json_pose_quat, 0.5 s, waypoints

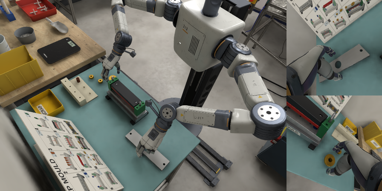R 490 -190 891, 0 0 -100, 98 17 0, 72, tips 15 3 124, 24 90 126, 6 90 126, -10 40 66, -21 39 60. L 554 276 885, 1 0 -100, -97 -24 0, 78, tips 15 0 125, 24 -94 126, 7 -93 125, -10 -40 66, -21 -39 60. Base. Camera 784 535 1709, -36 -49 -79, -84 54 5
{"right": {"position": [0.490, -0.190, 0.891], "rotation": [0.000, -0.642, -0.766, 0.002], "gripper": 0.072, "thumb": [0.015, 0.003, 0.124], "index": [0.024, 0.090, 0.126], "middle": [0.006, 0.090, 0.126], "ring": [-0.010, 0.040, 0.066], "little": [-0.021, 0.039, 0.060]}, "left": {"position": [0.554, 0.276, 0.885], "rotation": [0.000, 0.788, -0.615, 0.003], "gripper": 0.078, "thumb": [0.015, 0.000, 0.125], "index": [0.024, -0.094, 0.126], "middle": [0.007, -0.093, 0.125], "ring": [-0.010, -0.040, 0.066], "little": [-0.021, -0.039, 0.060]}, "base": [0.000, 0.000, 0.000]}

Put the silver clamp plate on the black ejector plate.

{"right": {"thumb": [0.015, 0.003, 0.125], "index": [0.024, 0.091, 0.125], "ring": [-0.010, 0.041, 0.066]}, "left": {"position": [0.554, 0.276, 0.869], "rotation": [0.000, 0.788, -0.615, -0.001], "gripper": 0.067, "thumb": [0.015, -0.005, 0.125], "index": [0.024, -0.087, 0.126], "middle": [0.007, -0.084, 0.125], "ring": [-0.010, -0.040, 0.065]}}
